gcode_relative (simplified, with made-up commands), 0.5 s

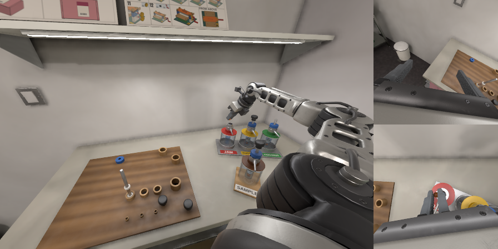R 351 -708 1065, 50 -17 -85, -32 -95 0, 11. L 450 247 1169, 82 -17 -54, -20 -98 1, 110. Base. Head -48 29. Camera 101 -67 1370, 59 -65 -48, -74 -67 0

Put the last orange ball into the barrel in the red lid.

T1 G91 G1 X-4.1 Y-9.2 Z-13.2 A0.0 B0.0 C0.0 S0.0
